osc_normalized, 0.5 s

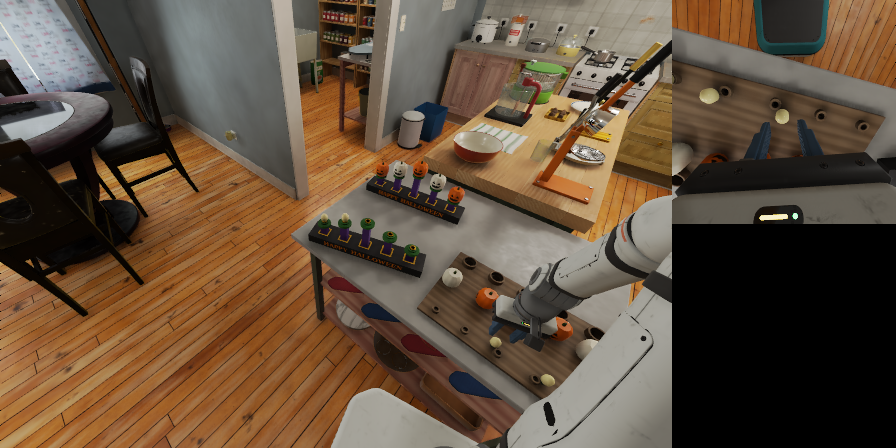R 433 -60 82, 0 1 -100, -7 100 1, 38. Base. Camera -4 187 745, 63 33 -71, 46 -89 0

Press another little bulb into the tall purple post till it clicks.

[-0.007, -0.011, -0.069, 0.000, 0.000, 0.000, 0.31, 0.000, 0.000, 0.000]
